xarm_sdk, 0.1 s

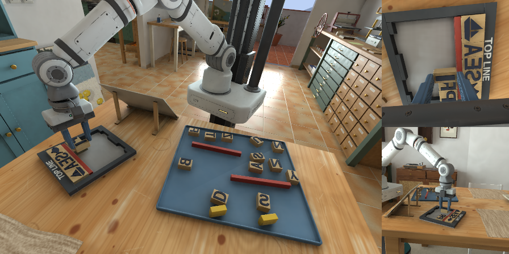R 703 -121 66, 0 1 -100, 100 -4 0, 41. Base. Camera 865 386 460, -68 -43 -59, -58 81 8
arm.set_servo_cartesian([703.0, -121.4, 65.7, 179.8, -0.3, 87.8])
arm.set_gripper_position(315)
base.move(0.0, 0.0, 0.0)

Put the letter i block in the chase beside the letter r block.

arm.set_servo_cartesian([703.6, -121.5, 63.5, 179.7, -0.3, 87.8])
arm.set_gripper_position(253)
base.move(0.1, 0.0, 0.0)
